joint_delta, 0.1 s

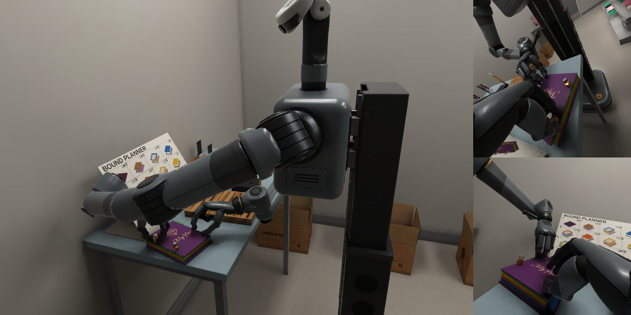R joints 8 43 -74 112 -65 -50 128, 399 25 56, 47 50 -73, 86 -5 51, 19, tips 17 29 122, 25 65 125, 6 65 125, -13 40 66. L joints 59 33 -67 50 -73 92 56, 526 98 53, -1 0 -100, 83 56 -1, 17, tips 17 -30 124, 25 -62 125, 6 -64 125, -13 -40 66. Torso joints 732. Base. Camera -21 820 639, 31 -88 -35, -95 -31 -5

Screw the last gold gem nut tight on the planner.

R499493495488498502504527t497473502i500500500m500500500r500500500 L499499499495500499495492t500496500i499506500m500505500r500499500 B500500500
